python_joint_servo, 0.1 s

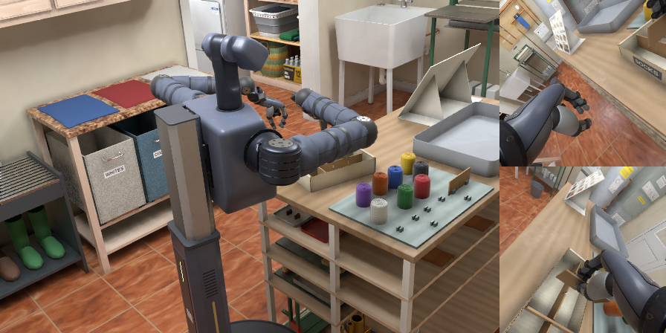R joints 84 -9 -87 83 43 -94 89, 521 171 146, 6 0 -100, 100 0 6, 0, tips 15 39 124, 23 53 125, 7 53 125, -10 42 56, -22 41 51. L joints 77 99 -84 119 73 -44 25, 451 439 132, 6 -2 -100, -100 6 -6, 15, tips 15 -32 125, 24 -61 126, 6 -62 126, -10 -40 66, -22 -39 59. Torso joints 672. Base. Camera -542 -1297 973, 39 80 -45, 87 -48 -9
right.servo_j([1.464, -0.156, -1.515, 1.442, 0.748, -1.633, 1.551])
right.gripper.move(0.000)
right.move_thumb(0.015, 0.039, 0.124)
right.move_index(0.023, 0.053, 0.125)
right.move_middle(0.007, 0.053, 0.125)
right.move_ring(-0.010, 0.042, 0.056)
right.move_little(-0.022, 0.041, 0.051)
left.servo_j([1.339, 1.724, -1.470, 2.085, 1.269, -0.770, 0.437])
left.gripper.move(0.015)
left.move_thumb(0.015, -0.032, 0.125)
left.move_index(0.024, -0.061, 0.126)
left.move_middle(0.006, -0.062, 0.126)
left.move_ring(-0.010, -0.040, 0.066)
left.move_little(-0.022, -0.039, 0.059)
torso.move(0.672)
base.move(0.000, 0.000, 0.000)

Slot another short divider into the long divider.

right.servo_j([1.447, -0.218, -1.524, 1.376, 0.731, -1.663, 1.601])
right.move_thumb(0.015, 0.051, 0.119)
right.move_index(0.022, 0.048, 0.123)
right.move_middle(0.006, 0.046, 0.121)
right.move_ring(-0.010, 0.043, 0.056)
right.move_little(-0.022, 0.042, 0.051)
left.servo_j([1.339, 1.723, -1.470, 2.086, 1.268, -0.770, 0.439])
left.move_thumb(0.015, -0.031, 0.125)
left.move_little(-0.021, -0.039, 0.059)
